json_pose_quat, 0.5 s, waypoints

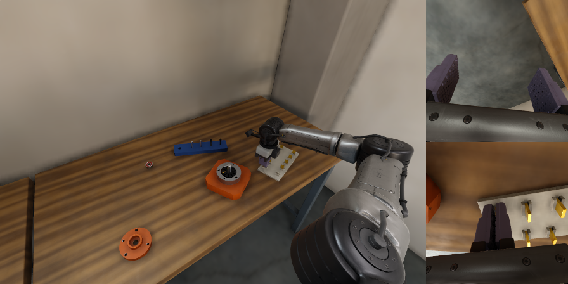R 128 -717 899, 0 0 -100, -42 -91 0, 3. L 517 82 1158, 0 0 -100, 0 -100 0, 94. Base. Head -75 40. Camera 182 -82 1516, 20 -74 -65, -97 -26 0
{"right": {"position": [0.128, -0.717, 0.899], "rotation": [0.000, 0.976, -0.216, 0.001], "gripper": 0.003}, "left": {"position": [0.517, 0.082, 1.158], "rotation": [0.000, 1.000, 0.000, 0.000], "gripper": 0.094}, "base": [0.000, 0.000, 0.000], "head": [-1.308, 0.702]}

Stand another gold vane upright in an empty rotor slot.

{"right": {"position": [0.132, -0.711, 0.919], "rotation": [0.000, 0.980, -0.197, 0.001], "gripper": 0.001}, "left": {"position": [0.517, 0.083, 1.158]}}
